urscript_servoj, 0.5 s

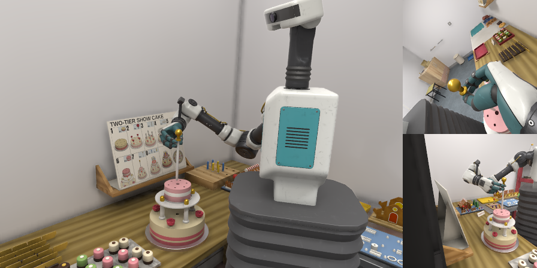R joints 24 45 103 121 -92 28, 395 -209 377, -63 72 -28, 77 63 -10, 6, tips 14 34 124, 23 55 125, 6 55 125, -10 43 55, -22 42 51. Torso joints 445. Base. Camera 69 837 691, 21 -95 -25, -97 -23 4
servoj([0.4134, 0.7934, 1.8059, 2.1191, -1.6079, 0.4921])
rq_move(240)
set_thumb([0.014, 0.034, 0.124])
set_index([0.023, 0.055, 0.125])
set_middle([0.006, 0.055, 0.125])
set_ring([-0.010, 0.043, 0.055])
set_little([-0.022, 0.042, 0.051])
set_torso([0.445])
set_base([0.000, 0.000, 0.0000])

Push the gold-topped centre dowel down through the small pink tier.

servoj([0.3871, 0.7733, 1.7922, 2.0863, -1.6231, 0.4711])
rq_move(255)
set_thumb([0.016, 0.053, 0.117])
set_index([0.022, 0.049, 0.123])
set_middle([0.006, 0.046, 0.120])
set_ring([-0.010, 0.043, 0.056])
set_little([-0.021, 0.042, 0.051])
set_base([0.000, 0.000, 0.0001])
